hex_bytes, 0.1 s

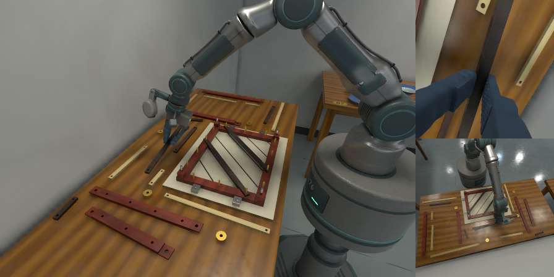R -146 499 730, -28 96 7, -92 -29 25, 14. Base. Camera 576, 1 56 83, 100 -2 0

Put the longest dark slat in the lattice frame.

8076D275C7F783F72EE58800800800
